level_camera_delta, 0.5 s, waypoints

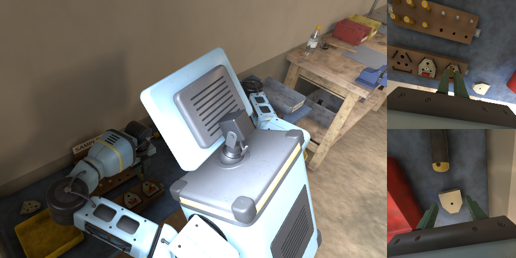R 10 931 1072, 0 100 0, -66 0 75, 64. L -140 858 662, 0 100 0, 74 0 67, 12. Base. Camera 973, 5 68 73, 100 -7 0

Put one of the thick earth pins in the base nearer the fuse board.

R500500500 L518507495500500500489
